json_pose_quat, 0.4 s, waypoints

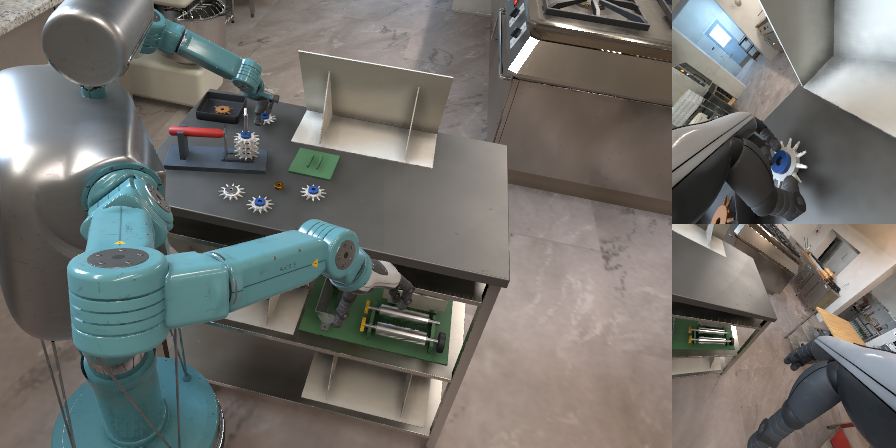R 386 -442 197, 0 0 -100, 100 0 0, 96, tips 15 -12 123, 21 106 124, 4 106 125. L 573 467 6, -1 1 -100, -68 -74 0, 24, tips 16 -20 107, 16 -74 107, 6 -44 70. Base. Camera 2 -919 904, 40 64 -66, 88 -46 9
{"right": {"position": [0.386, -0.442, 0.197], "rotation": [0.000, -0.707, -0.707, 0.000], "gripper": 0.096, "thumb": [0.015, -0.012, 0.123], "index": [0.021, 0.106, 0.124], "middle": [0.004, 0.106, 0.125]}, "left": {"position": [0.573, 0.467, 0.006], "rotation": [0.003, -0.932, 0.363, 0.009], "gripper": 0.024, "thumb": [0.016, -0.020, 0.107], "index": [0.016, -0.074, 0.107], "middle": [0.006, -0.044, 0.070]}, "base": [0.000, 0.000, 0.000]}

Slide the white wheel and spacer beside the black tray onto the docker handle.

{"left": {"position": [0.566, 0.457, 0.068], "rotation": [0.002, -0.932, 0.362, 0.009], "gripper": 0.009, "thumb": [0.017, -0.030, 0.104], "index": [0.017, -0.065, 0.104], "middle": [0.006, -0.044, 0.066]}}
